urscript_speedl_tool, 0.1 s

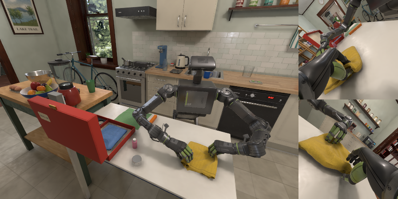R 210 634 530, 43 87 -25, 76 -50 -42, 47, tips 15 16 124, 21 78 125, 4 78 125, -13 74 122, -28 78 109. L 384 644 571, -33 93 18, 81 38 -45, 2, tips 15 -35 124, 21 -52 126, 6 -52 126, -13 -45 120, -28 -49 109. Base. Camera 1469, 0 45 89, 100 -1 0

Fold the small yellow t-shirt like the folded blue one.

speedl(in_tool([0.005, -0.002, -0.008, 0.19, 0.01, 0.00]), a=5) # right
rq_move(126) # right
set_thumb([0.000, 0.000, 0.000]) # right
set_index([0.000, 0.000, 0.000]) # right
set_middle([0.001, -0.010, -0.007]) # right
set_ring([0.000, 0.000, 0.000]) # right
set_little([0.000, 0.000, 0.000]) # right
speedl(in_tool([0.000, 0.000, 0.000, 0.00, 0.00, 0.00]), a=5) # left
rq_move(255) # left
set_thumb([0.000, 0.000, 0.000]) # left
set_index([0.000, 0.000, 0.000]) # left
set_middle([0.000, 0.000, 0.000]) # left
set_ring([0.000, 0.000, 0.000]) # left
set_little([0.000, 0.000, 0.000]) # left
set_base([0.000, 0.000, 0.00])
